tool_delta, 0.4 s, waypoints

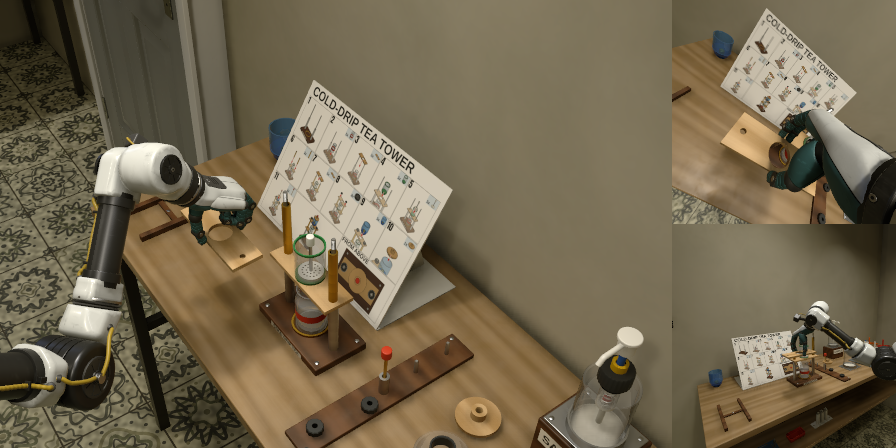R -189 928 1012, -1 100 4, 80 -2 61, 54, tips 15 9 124, 23 78 126, 6 78 125, -10 43 57, -22 41 52. Base. Camera 1148, 0 67 74, 100 0 0

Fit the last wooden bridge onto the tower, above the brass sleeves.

R438559379499502502485t501510499i500495499m500496499r500500500l500500500 B500500500
